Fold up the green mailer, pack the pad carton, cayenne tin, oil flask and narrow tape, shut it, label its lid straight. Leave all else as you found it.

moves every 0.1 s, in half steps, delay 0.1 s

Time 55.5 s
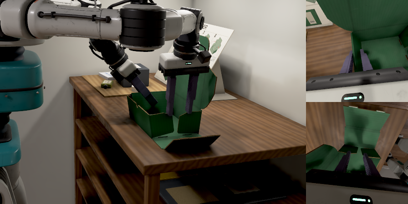C515 R522586540496598522406504466048e496518456 L504593587560577520533498406025e444525645

R493496493495500507540 L502500498
R493488495496500504540 L502500498
R498490496498500502540
R500492500500500502527
hold
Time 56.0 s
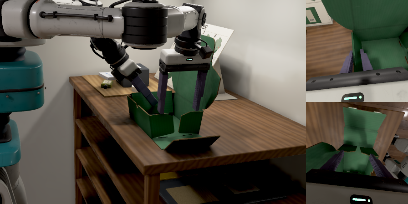C515 R521583539494598519406501466111e497516456 L504592586559578520535497407025e444524644

L500502502500500500500
hold
hold
L500502500500500500490
hold
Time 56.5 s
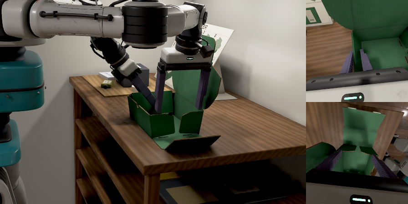C515 R521583539493598519406500466112e497516456 L504592586559578519535496406024e444524644

R500504500 L498502498
hold
hold
hold
hold
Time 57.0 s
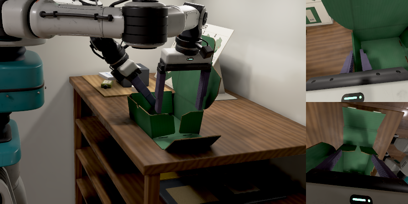C515 R521583539493598519406500466112e497516456 L504593586559578520535497406022e444525644

L500500500500500500490
hold
hold
R501508494
R501516490
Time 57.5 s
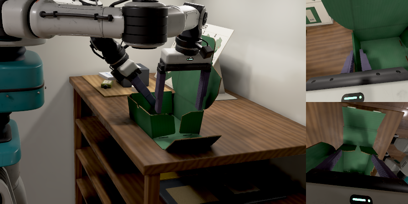C515 R521583539493598519406500466112e496517456 L504593586559578520535497406020e444524644

R499522492 L500500500500500500490
R496522496 L500500500500500500513
R496526498 L500502498
R494532499
R494534497
